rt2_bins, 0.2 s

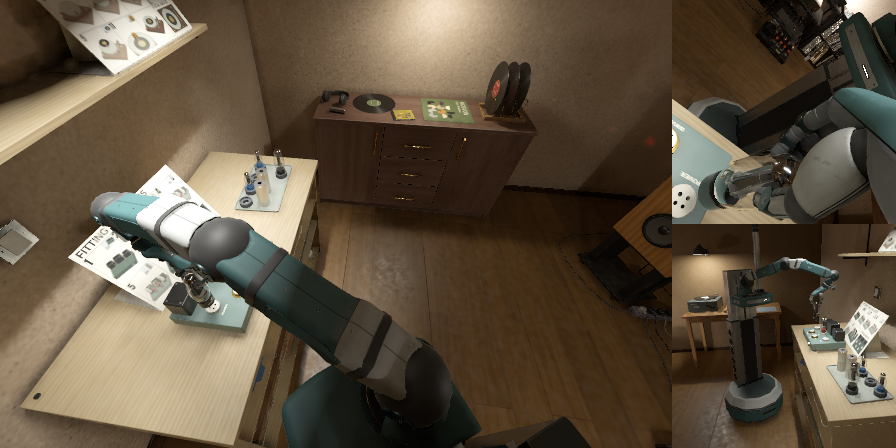R 494 339 1072, -12 10 -99, -64 -77 0, 30, tips 15 24 124, 21 68 125, 4 68 125. Base. Camera 12 143 1704, 61 -26 -75, -39 -92 0

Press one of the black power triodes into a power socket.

0 128 128 128 128 128 128 215 128 128 128 128 128 128 128 128 128 128 128 128
